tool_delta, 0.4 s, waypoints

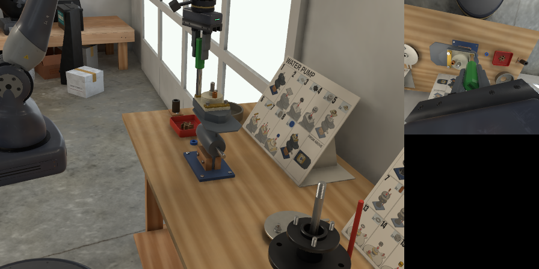R 10 358 1265, -1 100 0, -70 -1 71, 26. Base. Camera 700, 2 43 90, 100 -4 0

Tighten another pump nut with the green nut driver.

R501500486500500474474 B500500500
